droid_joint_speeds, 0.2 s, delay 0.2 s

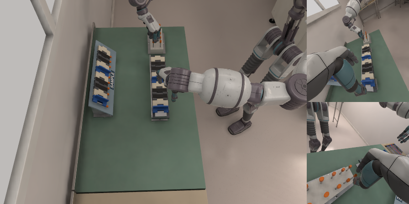R joints 95 56 -102 81 128 -69 -90, 666 -332 119, -1 0 -100, -21 98 0, 9, tips 21 38 153, 24 79 155, 9 54 93. L joints 92 34 -75 68 111 -77 -61, 801 126 268, 0 0 -100, 3 100 0, 94, tips 21 0 153, 30 -115 155, 6 -115 155. Torso joints 548. Base. Camera 1166 728 1282, -23 -47 -85, -91 42 1

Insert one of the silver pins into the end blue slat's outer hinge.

[-0.04, -0.02, 0.01, -0.04, 0.00, 0.01, -0.02, 0.99, 0.000, 0.015, 0.000, 0.000, -0.015, 0.000, 0.000, 0.000, 0.000, 0.00, -0.01, 0.00, -0.01, 0.00, 0.00, -0.01, 0.20, 0.000, 0.000, 0.000, 0.000, 0.000, 0.000, 0.000, 0.000, 0.000, 0.000, 0.000, 0.000, 0.00]
